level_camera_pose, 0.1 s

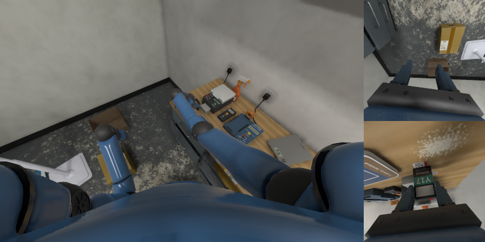R 105 694 605, 64 70 31, -44 0 90, 51. L -362 686 304, -12 95 27, -92 0 -39, 59. Base. Camera 765, 0 84 54, 100 0 0
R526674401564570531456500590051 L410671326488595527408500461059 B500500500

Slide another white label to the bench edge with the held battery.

R525674401563571531456500590044 L409672326
